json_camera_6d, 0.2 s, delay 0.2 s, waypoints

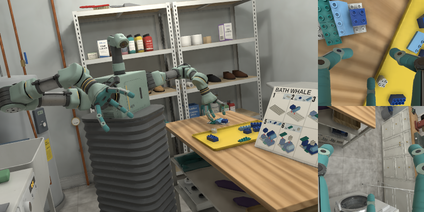R -128 24 987, 76 59 -26, -23 -13 -96, 142, tips 0 -82 147, 71 41 147, -71 41 147. L 346 59 1687, 43 90 7, 84 -37 -39, 77, tips 0 47 147, 40 -23 147, -40 -23 147. Base. Camera 501, -13 -97 -19
{"right": {"position": [-0.128, 0.024, 0.987], "rotation": [0.603, -0.797, -0.035, -0.229, -0.131, -0.965], "gripper": 0.142, "thumb": [0.000, -0.082, 0.147], "index": [0.071, 0.041, 0.147], "middle": [-0.071, 0.041, 0.147]}, "left": {"position": [0.346, 0.059, 1.687], "rotation": [0.320, -0.230, 0.919, 0.844, -0.372, -0.386], "gripper": 0.077, "thumb": [0.000, 0.047, 0.147], "index": [0.040, -0.023, 0.147], "middle": [-0.040, -0.023, 0.147]}, "base": [0.000, 0.000, 0.000]}

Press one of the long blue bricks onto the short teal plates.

{"right": {"position": [-0.129, 0.024, 0.987], "rotation": [0.602, -0.798, -0.034, -0.229, -0.131, -0.964], "gripper": 0.142, "thumb": [0.000, -0.082, 0.147], "index": [0.071, 0.041, 0.147], "middle": [-0.071, 0.041, 0.147]}, "left": {"position": [0.326, 0.079, 1.599], "rotation": [0.030, -0.203, 0.979, 0.871, -0.475, -0.125], "gripper": 0.076, "thumb": [0.000, 0.047, 0.147], "index": [0.040, -0.023, 0.147], "middle": [-0.040, -0.023, 0.146]}, "base": [-0.001, 0.001, -0.001]}
